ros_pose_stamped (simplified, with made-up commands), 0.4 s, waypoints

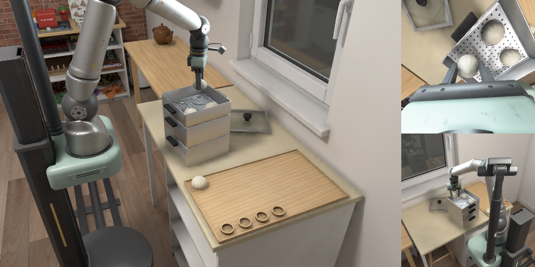R 495 76 267, 0 0 -100, -50 -87 0, 49. Base. Camera 52 -1066 837, 30 78 -55, 93 -37 -1
pose: {position: {x: 0.4949, y: 0.0764, z: 0.2669}, orientation: {x: 0.966, y: -0.259, z: 0.002, w: 0.001}}
gripper: {position: 0.0489}
base: {forward: 0.0000, left: 0.0000, turn_left: 0.000}

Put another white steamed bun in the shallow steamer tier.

pose: {position: {x: 0.4957, y: 0.0756, z: 0.2260}, orientation: {x: 0.966, y: -0.259, z: 0.001, w: 0.001}}
gripper: {position: 0.0479}
base: {forward: 0.0000, left: -0.0007, turn_left: 0.000}
